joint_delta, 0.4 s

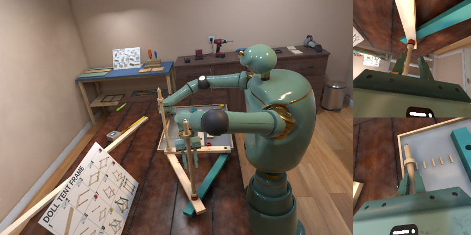R joints 96 21 -119 50 -147 111 88, 620 -383 42, 0 -71 -71, -100 0 0, 15. L joints 125 34 -126 110 -139 141 -68, 422 314 159, -12 71 -70, -98 -18 -1, 34. Torso joints 339. Base. Camera 320 1083 825, 15 -87 -48, -99 -11 -12

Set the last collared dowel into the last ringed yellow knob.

R612549507662555607458486 B500500500
